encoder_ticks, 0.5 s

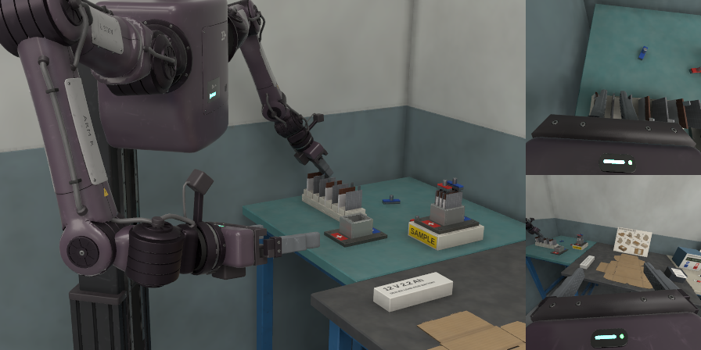R joints 5 113 -80 110 67 49 -106, 342 -374 351, 61 78 -14, 79 -58 21, 110. L joints 57 99 -130 74 16 -2 -55, 238 773 105, 48 43 -77, 66 -75 0, 23. Torso joints 924. Base. Camera 532 -1297 732, -22 93 -29, 97 23 1
2109,3336,1142,3302,2814,2604,848,110,2698,3173,567,2887,2227,2030,1421,23,924,0,0,2048

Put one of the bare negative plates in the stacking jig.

2109,3336,1142,3302,2815,2604,848,110,2698,3178,572,2891,2223,2031,1417,0,924,0,0,2048
